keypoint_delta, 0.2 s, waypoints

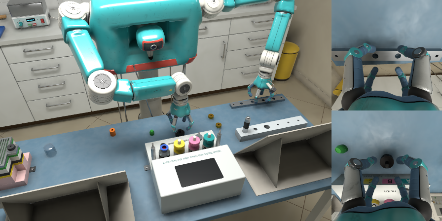R 46 777 810, 0 100 0, 86 0 -51, 59, tips 0 -36 123, 36 0 123, 0 36 123, -36 0 123. L 445 800 1023, 0 100 0, -55 0 -83, 65, tips 0 39 123, 39 0 123, 0 -39 123, -39 0 123. Base. Camera 838, -1 65 76, 100 2 0

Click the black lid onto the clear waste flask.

R500520501505500495497498500t500500500i500500500m500500500r500500500 L500500500497500496502500504t500500500i500500500m500500500r500500500 B500500500
